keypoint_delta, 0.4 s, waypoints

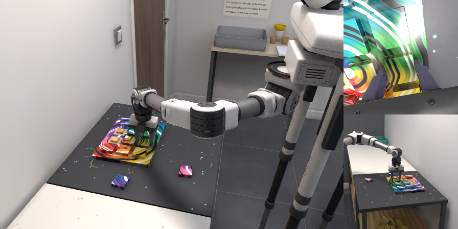R -96 716 940, 0 100 1, 98 0 -20, 49. Base. Camera 749, 1 52 85, 100 -3 0

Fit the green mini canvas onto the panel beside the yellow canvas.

R500502500494500501506500499 B500500500
